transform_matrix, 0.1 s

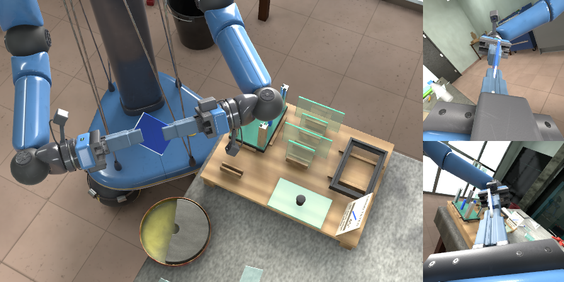R 517 -54 249, -1 100 0, 77 0 64, 3. L 525 12 241, 0 -100 0, -76 0 -64, 3. Base. Camera 1075 -43 1091, -50 14 -85, 31 95 -3
right matrix: -0.642 0.766 -0.005 0.517 -0.004 0.003 1.000 -0.054 0.766 0.642 0.001 0.249; gripper: 0.003
left matrix: -0.644 -0.765 0.000 0.525 0.003 -0.003 -1.000 0.012 0.765 -0.644 0.004 0.241; gripper: 0.003
base: 0.000 0.000 0.000

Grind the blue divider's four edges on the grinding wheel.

right matrix: -0.642 0.766 -0.006 0.518 -0.004 0.004 1.000 -0.054 0.766 0.642 0.001 0.250; gripper: 0.000
left matrix: -0.646 -0.763 -0.002 0.525 0.002 0.000 -1.000 0.012 0.763 -0.646 0.002 0.241; gripper: 0.022
